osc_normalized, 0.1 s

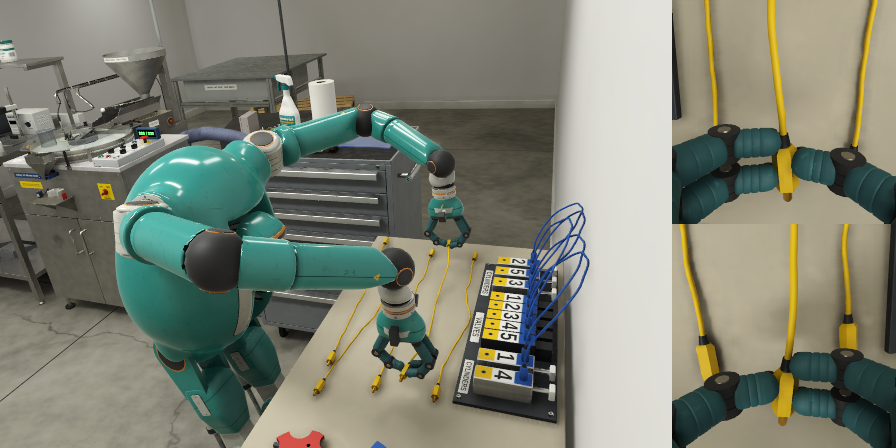R 537 -176 50, 4 6 -100, 100 -2 4, 6, tips 0 -11 129, 12 11 130, -12 12 130. L 522 329 51, 9 -3 -100, -100 -3 -9, 5, tips 0 13 129, 12 -10 131, -12 -10 130. Base. Camera 763 -923 737, -38 82 -43, 92 37 -10

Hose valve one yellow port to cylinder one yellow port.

[0.023, -0.013, 0.063, 0.154, -0.047, -0.039, 1.00, 0.000, 0.008, -0.008, 0.000, -0.008, 0.000, 0.000, -0.012, -0.006, 0.027, -0.012, 0.064, -0.127, -0.090, 0.061, 1.00, 0.000, -0.011, -0.007, 0.000, 0.013, -0.008, 0.000, 0.007, -0.008, 0.000, 0.000, 0.000]
